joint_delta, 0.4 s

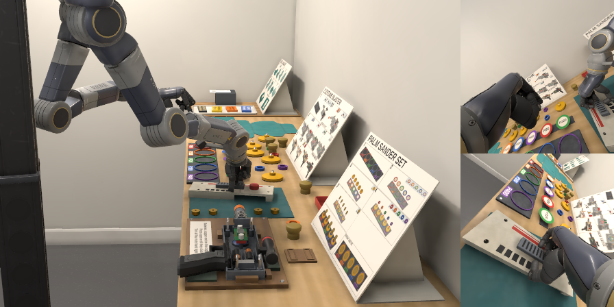R joints -19 35 -25 39 43 -41 -46, 505 121 11, 1 2 -100, 42 91 2, 19, tips 17 23 106, 17 70 108, 6 44 74, -10 40 66, -21 39 59. L joints 26 -20 16 112 79 -58 -79, 410 276 220, 62 -16 -76, -74 20 -65, 0, tips 21 -44 80, 17 -48 125, 6 -44 74, -10 -40 66, -22 -39 59. Torso joints 797. Base. Camera -35 -1524 614, 30 92 -27, 95 -30 1

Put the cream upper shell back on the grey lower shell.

R499500500498501502499484t500512500i501488500m500500500r500500499l500500500 L500500500500500500500500t500500501i500500500m500500500r500500500l500500500 B500500500
